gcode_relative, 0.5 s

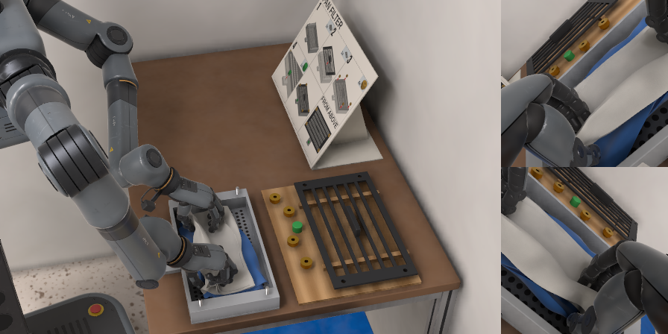R 327 -422 29, 5 0 -100, 99 -13 5, 30, tips 17 23 123, 26 71 124, 6 70 124, -13 40 66. L 372 -259 25, 5 0 -100, -94 34 -5, 28, tips 17 -26 123, 26 -70 125, 6 -70 124, -15 -70 121. Base. Camera -52 -1447 1307, 32 68 -66, 90 -43 -1

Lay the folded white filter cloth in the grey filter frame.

T1 G91 G1 X18.1 Y-3.8 Z39.2 A0.3 B3.1 C0.0 S30.9
T2 G91 G1 X17.9 Y-4.2 Z43.9 A0.8 B2.3 C0.0 S31.1
T2 M100 (thumb) 0.0 -3.4 -0.2
